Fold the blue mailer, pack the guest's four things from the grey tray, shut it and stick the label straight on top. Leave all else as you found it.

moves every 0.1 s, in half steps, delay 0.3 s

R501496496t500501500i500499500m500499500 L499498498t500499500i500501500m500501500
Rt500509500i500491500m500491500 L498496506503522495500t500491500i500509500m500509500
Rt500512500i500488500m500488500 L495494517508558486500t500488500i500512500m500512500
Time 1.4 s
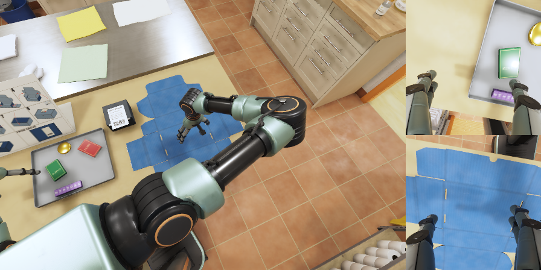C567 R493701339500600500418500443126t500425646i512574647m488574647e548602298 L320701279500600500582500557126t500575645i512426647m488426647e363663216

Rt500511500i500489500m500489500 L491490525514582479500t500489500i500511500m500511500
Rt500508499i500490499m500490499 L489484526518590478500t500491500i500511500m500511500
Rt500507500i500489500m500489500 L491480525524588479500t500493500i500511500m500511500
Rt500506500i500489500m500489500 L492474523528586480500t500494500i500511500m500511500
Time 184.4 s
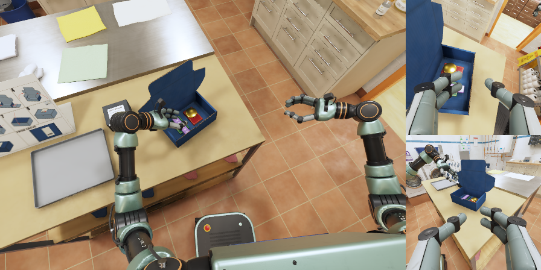C567 R585661346410534525527500596024t500479645i512520647m488520646e649663255 L479675339567561543565482426040t500529645i512472646m488472647e446667239

L501498498503500497500
hold
hold
B502496507
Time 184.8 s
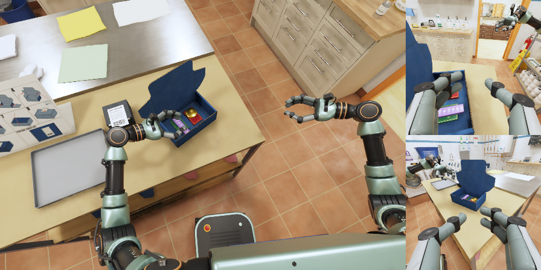C567 R585661346410534525527500596024t500479645i512520647m488520646e649663255 L480671334583534545548500412040t500529645i512472646m488472647e441666230

B506489519
B511480533
L505500503 B516473546
B520467556
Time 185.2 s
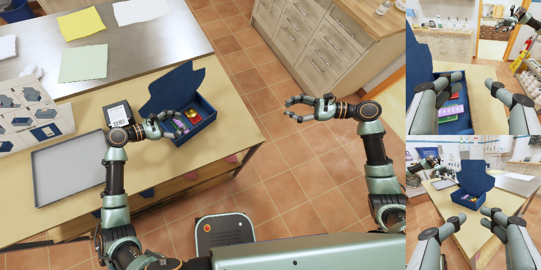C567 R584661346409534525526500597024t500479645i512520647m488520646e649663256 L479671333582534545548500412040t500529645i512472646m488472647e441666229

B523462566
B526458574
B527457577
B527456578
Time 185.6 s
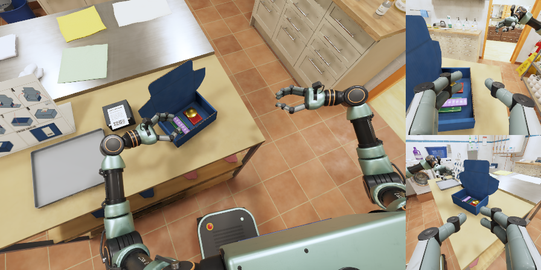C567 R576662357407534513514500599024t500479645i512520647m488520646e651663276 L473671332576534555559500419040t500529645i512472646m488472647e448666224

B525458574
B525460571
B522464563
B518470553
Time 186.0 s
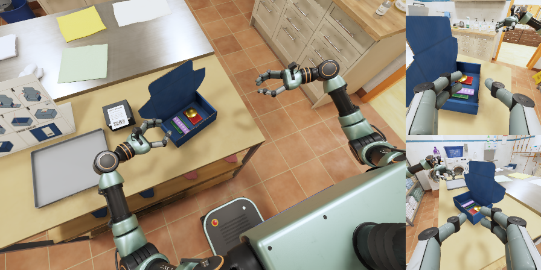C567 R558662373406534493492500600024t500479645i512520647m488520646e649663310 L463671326562534571575500434040t500529645i512472646m488472647e462666215

B514476542
R500494492500500500500 B510483530
B505491516
hold
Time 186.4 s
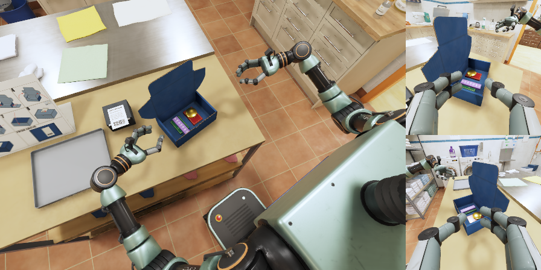C567 R540662384409534475473500596024t500479645i512520647m488520646e642663339 L456671320548534581586500449040t500529645i512472646m488472647e476666210

hold
hold
hold
hold
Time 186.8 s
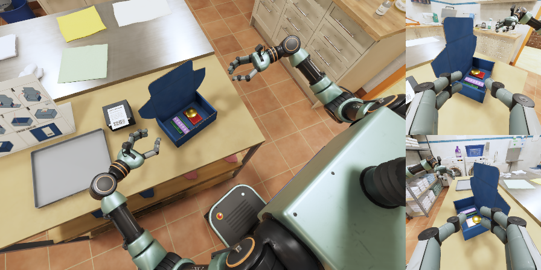C567 R534662386411534469468500595024t500479645i512520647m488520646e638663348 L454671317543534584589500455040t500529645i512472646m488472647e480666208

hold
hold
hold
hold
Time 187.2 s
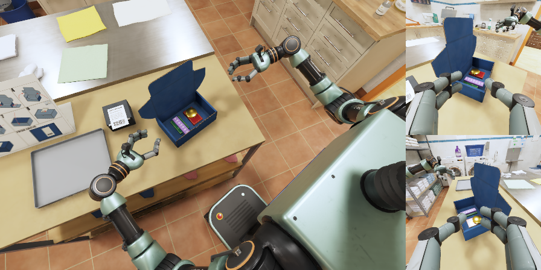C567 R534661386411534470468500595024t500479645i512520647m488520646e638663347 L454671317543534584589500454040t500529645i512472646m488472647e480666209

hold
R503538497
R504572493
R504556493
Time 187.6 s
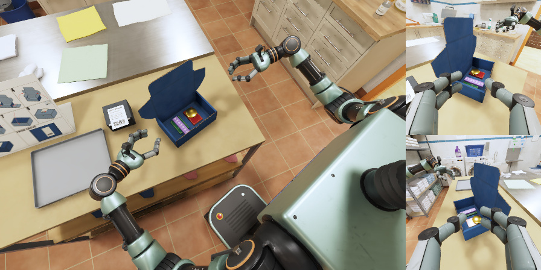C567 R534661386411534470468500595024t500479645i512520647m488520646e638663347 L454671317543534584589500454040t500529645i512472646m488472647e480666209

R503518497
hold
hold
R461480523501496504500 L483482541504504501500t500496500i500504500m500504500
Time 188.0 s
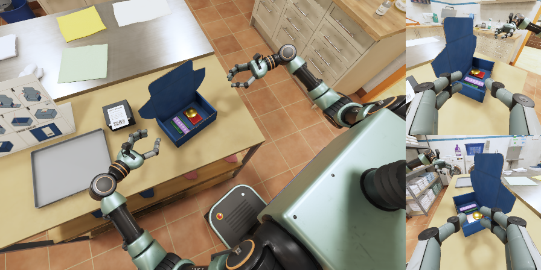C567 R534671385411534470468500595024t500479645i512520647m488520646e638666344 L454671317543534584589500454040t500529645i512472646m488472647e480666209

R419464549502494507500 L465466586508506500500t500495500i500505500m500505500
R394460563502492509500 L454460610508508500500t500495500
R398464564500492508500 L453464608508508500500t500495500i500505500m500505500
R404458558502494509500 L459458601508506502500t500498500i500501500m500501500
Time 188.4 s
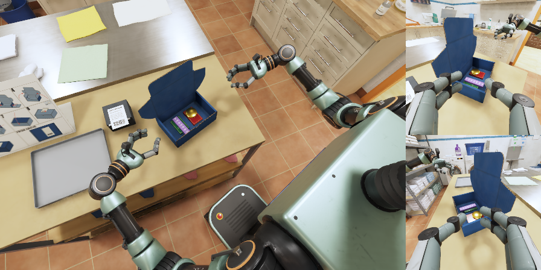C567 R532670386411533469467499594024t500479645i512520647m488520646e633667345 L453670319544533584589500454039t500529645i512472646m488472647e479666213

R417458547502494507500 L467460586508506502500t500495498i500504499m500504499
R450470526503496505500 L482472553t500498500i500501500m500501500
R481486509 L494486521t500495499i500504499m500504499
R498496499 Lt500500501i500501500m500501500
